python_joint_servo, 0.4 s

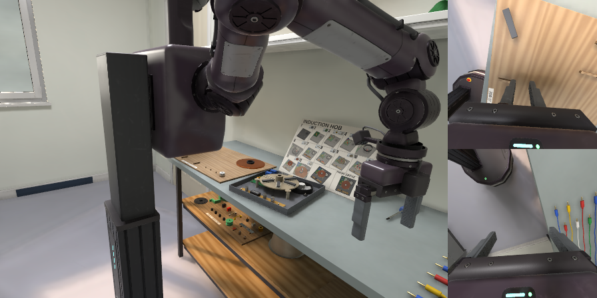R joints 52 133 -63 126 -73 18 -164, 201 -519 213, 0 -1 -100, 97 -25 0, 110. L joints 93 82 -114 67 -71 9 -1, 385 624 62, 0 -1 -100, 98 22 0, 27. Torso joints 761. Base. Camera -275 -693 466, 55 79 -27, 83 -56 2
right.servo_j([0.908, 2.324, -1.100, 2.195, -1.268, 0.318, -2.863])
right.gripper.move(0.110)
left.servo_j([1.619, 1.428, -1.984, 1.172, -1.232, 0.152, -0.013])
left.gripper.move(0.027)
torso.move(0.761)
base.move(0.000, 0.000, 0.000)

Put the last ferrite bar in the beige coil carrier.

right.servo_j([0.907, 2.323, -1.095, 2.194, -1.271, 0.320, -2.862])
left.servo_j([1.563, 1.397, -2.037, 0.836, -1.207, 0.313, 0.043])
torso.move(0.760)
